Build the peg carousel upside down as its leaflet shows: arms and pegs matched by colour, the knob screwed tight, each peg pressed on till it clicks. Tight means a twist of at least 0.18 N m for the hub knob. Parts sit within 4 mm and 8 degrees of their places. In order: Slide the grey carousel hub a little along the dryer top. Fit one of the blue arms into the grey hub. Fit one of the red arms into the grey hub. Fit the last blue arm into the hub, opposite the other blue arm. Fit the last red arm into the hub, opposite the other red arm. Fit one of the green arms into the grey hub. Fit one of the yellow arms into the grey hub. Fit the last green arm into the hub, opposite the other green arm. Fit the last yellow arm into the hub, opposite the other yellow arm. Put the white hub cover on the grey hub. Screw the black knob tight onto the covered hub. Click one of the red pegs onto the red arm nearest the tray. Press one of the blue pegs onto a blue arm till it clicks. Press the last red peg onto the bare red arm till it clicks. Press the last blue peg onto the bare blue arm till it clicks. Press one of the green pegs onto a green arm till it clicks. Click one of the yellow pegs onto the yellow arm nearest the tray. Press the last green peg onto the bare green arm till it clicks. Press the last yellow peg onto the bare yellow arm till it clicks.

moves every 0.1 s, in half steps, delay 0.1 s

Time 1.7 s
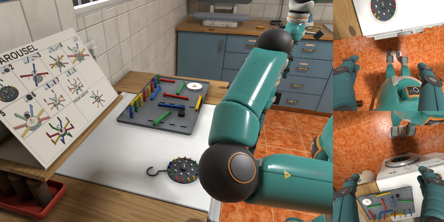C533 R604577440499600499450499413126t500425646i512574647m488574647e674528465 L558597372500600499549501587126t500575645i512426647m488426647e524570314

hold
B500499503
B502495512
B504489523
B506483535
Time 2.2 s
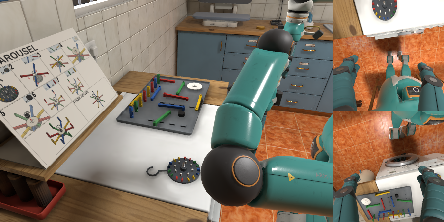C533 R602576439499600500453499412126t500425646i512574647m488574647e673528466 L558597371500600499546500589126t500575645i512426647m488426647e525570313

B507479545
B509475554
B511472562
B512469569
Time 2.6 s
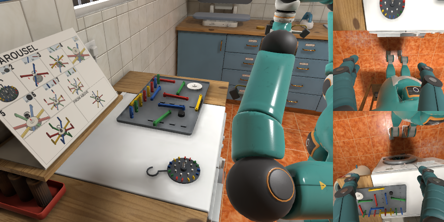C533 R592577442500600499466499406126t500425646i512574647m488574647e660528477 L559597368500600500533500594126t500575645i512426647m488426647e534570306

B513467572
B514466576
B514466576
B514466576
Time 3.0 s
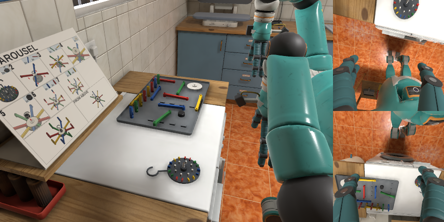C533 R576577443500600499488499401126t500425646i512574647m488574647e635528492 L561597363500600499511500599126t500575645i512426647m488426647e550570297

B513467573
B512469569
B511472562
B509475554
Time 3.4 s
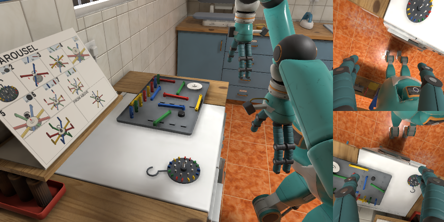C533 R561577440500600499510499401126t500425646i512574647m488574647e607528501 L564597359500600500489500599126t500575645i512426647m488426647e568570292

B508479545
B506484536
B504489524
B502495513
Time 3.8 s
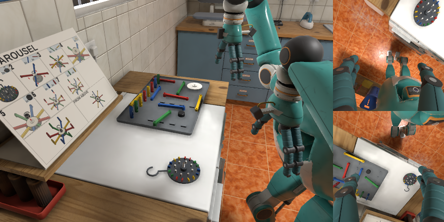C533 R552577437500600499523499403126t500425646i512574647m488574647e589528503 L565597357501600500476501597126t500575645i512426647m488426647e579570290

hold
hold
hold
hold
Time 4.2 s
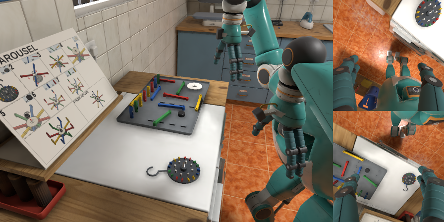C533 R552577436500600499524499403126t500425646i512574647m488574647e586528503 L566597356501600500475500597126t500575645i512426647m488426647e581570290

hold
hold
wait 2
R499498502
R499496504498502501500
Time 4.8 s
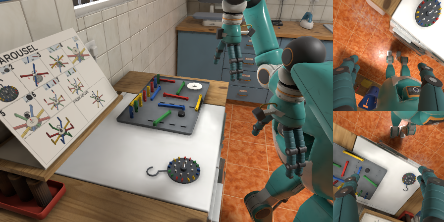C533 R552577436500600499524499403126t500425646i512574647m488574647e586528503 L566597356501600500475501597126t500575645i512426647m488426647e581570290

R498492506495504503500
R498488508495506503500
R497484510493506504500e513504514
R497482512493506504500e518506518
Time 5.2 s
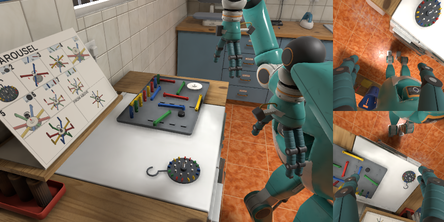C533 R551574437498600496521496402126t500425646i512574647m488574647e586529505 L566597356501600500475501597126t500575645i512426647m488426647e581570290

R498478516490508506500e515510521
R497476518488510505500e515514527
R496474520486510504500e515514529
R496474520486510504500e514518531
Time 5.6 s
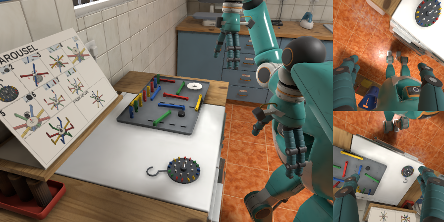C533 R551569441494599487515488402126t500425646i512574647m488574647e590531510 L566597356501600500475500597126t500575645i512426647m488426647e581570290

R498472522484510506500e515522533
R497472524482510505500e515526535
R497470524480510505500e511528534
R499472525480510505500e509530534
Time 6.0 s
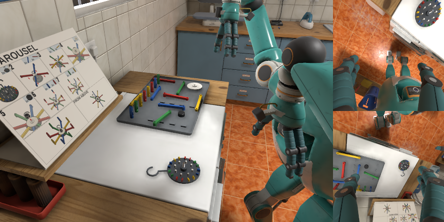C533 R550563446488596475508475403126t500425646i512574647m488574647e593536518 L566597356501600500475500597126t500575645i512426647m488426647e581570290

R500472523479508502500e505534533
R500472523477508502500e501536532
R500472523477506502500e498538530
R501474519477504500500e492538529
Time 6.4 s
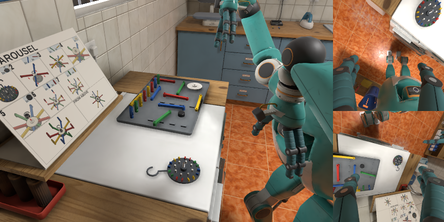C533 R550556451484590459502459409126t500425646i512574647m488574647e594544525 L566597356501600500475500597126t500575645i512426647m488426647e581571290

R499476516477502500500e485540525
R500476515477502500500e481540522
R501476511478500498500e476538518
R501476504480496496500e471534513
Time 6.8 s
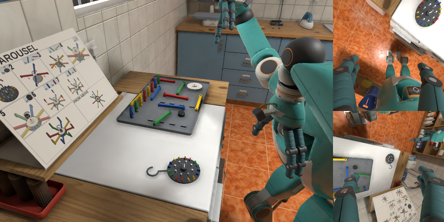C533 R550550454484581444501443418126t500425646i512574647m488574647e591553531 L566597356501600500475500597126t500575645i512426647m488426647e581571290

R502478501480494496500e467532507
R503478497482494497500e463530504
R504478493485492496500e459524499
R502480486487490496500e454520493
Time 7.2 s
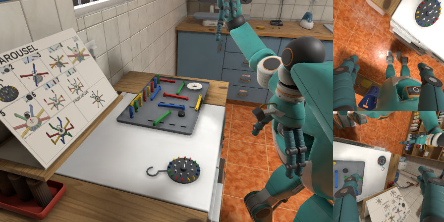C533 R550545454488572432502431427126t500425646i512574647m488574647e584560533 L566597356501600500475501597126t500575645i512426647m488426647e581570290

R498482479488488497500e448516485
R488484470491486495500e438508476
R469494454497480497500e424502462
R446512435504478499500e413496446
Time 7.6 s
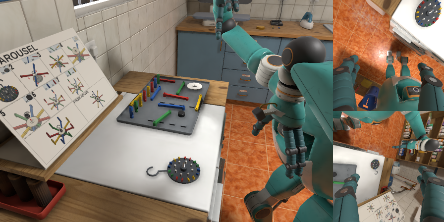C533 R549541448498567425507426434126t500425646i512574647m488574647e572564530 L566597356501600500475501597126t500575645i512426647m488426647e581570290

R431532420510478501500e412494436
R427548413516478502500e418494429
R429562407519478505500e424492422
R437572407521478506500e433496421
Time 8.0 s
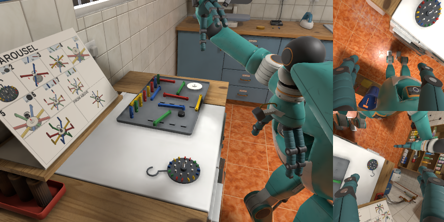C533 R534550431510574433519433429126t500425646i512574647m488574647e553562516 L566597356501600500475501597126t500575645i512426647m488426647e581570290

R447578410523478508500e443496422
R454580414524478511500e452494420
R463580419526478511500e459492418
R471580425528480512500e465496419
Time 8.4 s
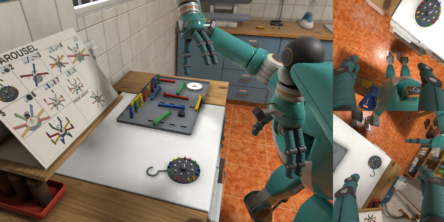C533 R523567411516585450536448423126t500425646i512574647m488574647e539561498 L566597356501600499475501597126t500575645i512426647m488426647e581570290

R477574433525480513500e474492424
R482572439525480513500e481492428
R486568446523482515500e484494431
R490562454523482515500e489496437
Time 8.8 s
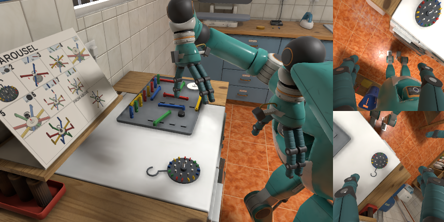C533 R518584397513595471553468421126t500425646i512574647m488574647e533559480 L566597356501600500475501597126t500575645i512426647m488426647e581570290

R492554462521482512500e492496440
R493548467520484512500e496496447
R493544473518486511500e499496454
R496536478516488511500e501496461
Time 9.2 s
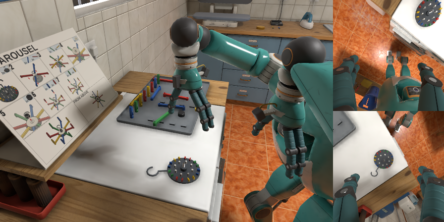C533 R516596390507599488565487425126t500425646i512574647m488574647e531559466 L566597356501600500475501597126t500575645i512426647m488426647e581570290

R497528482512490510500e501496467
R498524487510492507500
R496516491509494507500
R498512493505496504500
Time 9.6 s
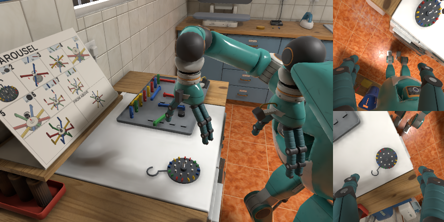C533 R515603386501600498571498429126t500425646i512574647m488574647e531558459 L566597356501600500475501597126t500575645i512426647m488426647e581570290

hold
hold
hold
R500528500
R500560500
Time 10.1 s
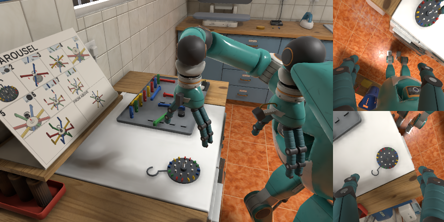C533 R514603386500600500572500430126t500425646i512574647m488574647e531558457 L566597356501600500475501597126t500575645i512426647m488426647e581570290

R500582500
R500588500500498500500
R500586500
R500576500
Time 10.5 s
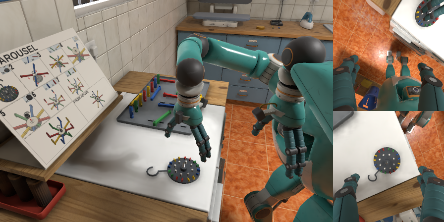C533 R514620386500600500572500431126t500425646i512574647m488574647e528566458 L566597356501600500475501597126t500575645i512426647m488426647e581570290

R500562500
R501546498
R501524498
hold
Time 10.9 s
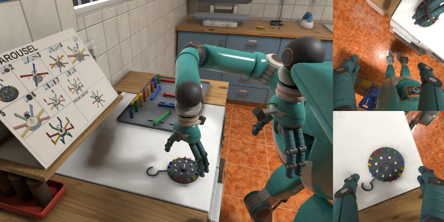C533 R514634386500600500572500431126t500425646i512574647m488574647e527573458 L566597356501600500475501597126t500575645i512426647m488426647e581570290

hold
hold
hold
R497518510t500503500i500499500m500499500
R495534517499502502500t500508503i500494502m500494502
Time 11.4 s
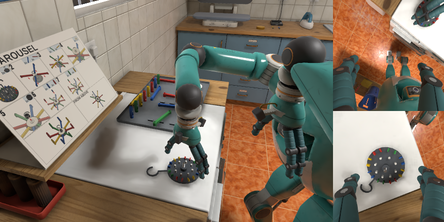C533 R514635386500600500572500431126t500425646i512574647m488574647e527573458 L566597356501600500475501597126t500575645i512426647m488426647e581570290

R496538513t500503500i500497500m500497500
R498532506500500500500t500506502i500495502m500495502e499506504
R500522500t500515503i500489503m500489503e499504496
R500512500t500501500i500499500m500499500
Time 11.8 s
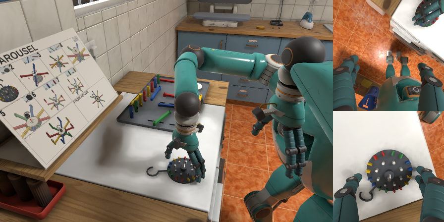C533 R514643388500600500572500430120t500432647i512569648m488569648e526576461 L566597356501600500475501597126t500575645i512426647m488426647e581570290

R500508500t500507501i500494501m500494501
Rt500494498i500505498m500505498
Rt500505500i500497500m500497500
Rt500492497i500505498m500505498
Rt500500497i500501498m500501498
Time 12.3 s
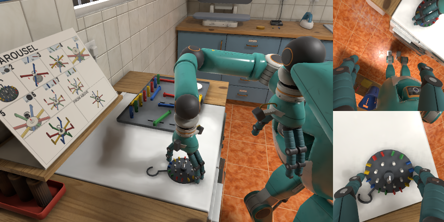C533 R514644388500600500572500430112t500436648i512565649m488565649e526577461 L566597356501600500475501597126t500575645i512426647m488426647e581570290

Rt500500498i500500498m500500498
hold
Rt500502500i500496500m500496500
Ri500499500m500499500
Rt500509501i500494501m500494501
Rt500501500i500498500m500498500
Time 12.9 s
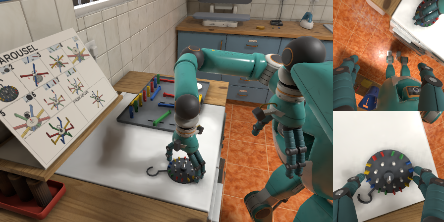C533 R514644388500600500572500430108t500438646i512563647m488563647e526577461 L566597356501600500475501597126t500575645i512426647m488426647e581570290

Rt500507501i500493501m500493501
Rt500503501i500496501m500496501
Rt500505501i500496501m500496501
Rt500504500
Rt500505500i500496500m500496500
Rt500504500
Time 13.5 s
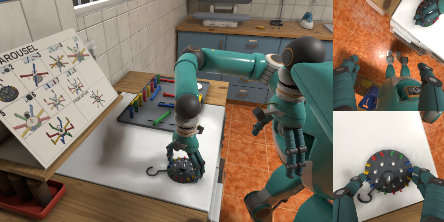C533 R514644388499600500572501430101t500442646i512560647m488560647e526577461 L566597356501600500475501597126t500575645i512426647m488426647e581570290

R498502501t500501500i500498500m500498500
R486502506
R471502515t500499500
R459502520
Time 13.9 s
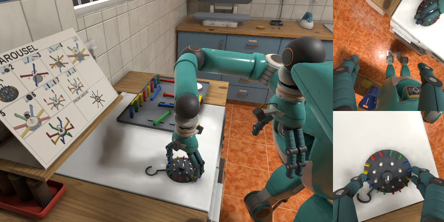C533 R513644389499600500572501431098t500443646i512558647m488558647e526577461 L566597356501600500475501597126t500575645i512426647m488426647e581570290

R453502520t500499500
R452500522t500497500i500502500m500502500
R455500520
R464502517
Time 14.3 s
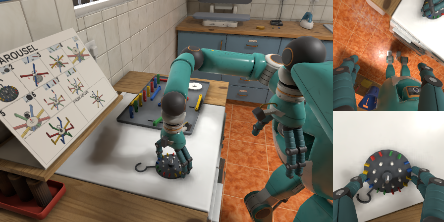C533 R503644393499600500572501430099t500442646i512558647m488558647e526578463 L566597356501600500475501597126t500575645i512426647m488426647e581570290

R476502512t500496499i500502499m500502499
R486502506
Rt500496499
Rt500499500
